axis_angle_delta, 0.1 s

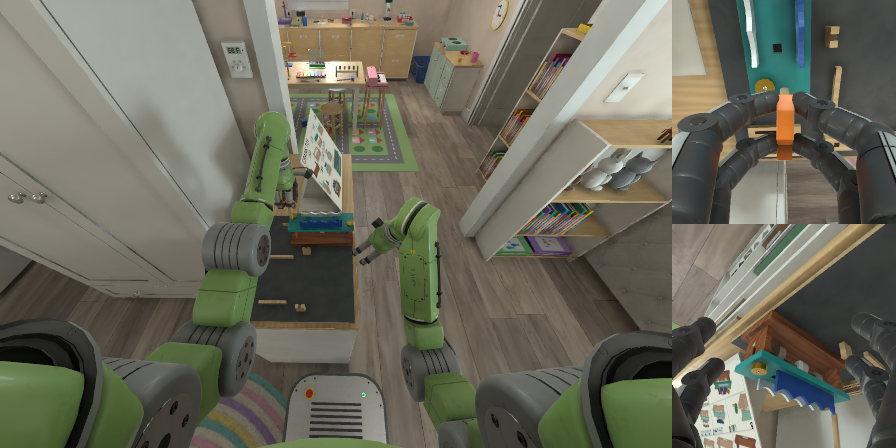R 506 -108 163, 34 24 -91, -71 70 -8, 100, tips 18 -58 147, 18 58 147, -18 58 147, -18 -58 147. L 637 162 211, -1 1 -100, -100 6 1, 5, tips 18 11 145, 18 -10 146, -18 -10 146, -18 12 145. Base. Camera 122 -9 752, 62 2 -78, 2 -100 -1

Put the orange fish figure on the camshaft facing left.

right position: 0.0 0.0 0.0; rotation: 0.83 0.38 0.40 0.1; gripper: 10.0; thumb: 0.0 0.0 0.0; index: 0.0 0.1 0.0; middle: 0.0 0.0 0.0; ring: 0.0 0.0 0.0
left position: 0.6 -4.9 0.3; rotation: -0.09 -0.10 0.99 4.5; gripper: 0.0; thumb: 0.0 -2.8 -1.7; index: 0.0 3.9 -2.8; middle: 0.0 3.8 -2.7; ring: 0.0 -3.9 -2.6
base: 0.0 0.0 0.0
